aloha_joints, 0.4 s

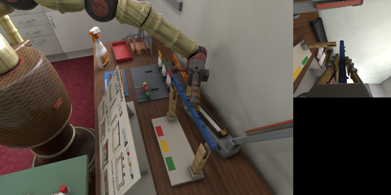R joints -16 77 17 35 -76 107 41, 762 -53 881, -10 -100 0, 0 0 100, 21. Torso joints 191. Base. Camera 694 -404 1253, -15 69 -71, 99 16 -5
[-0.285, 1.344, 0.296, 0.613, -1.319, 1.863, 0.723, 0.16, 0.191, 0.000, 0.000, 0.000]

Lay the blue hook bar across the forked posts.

[-0.286, 1.391, 0.284, 0.586, -1.318, 1.863, 0.723, 0.00, 0.191, 0.000, 0.000, 0.000]
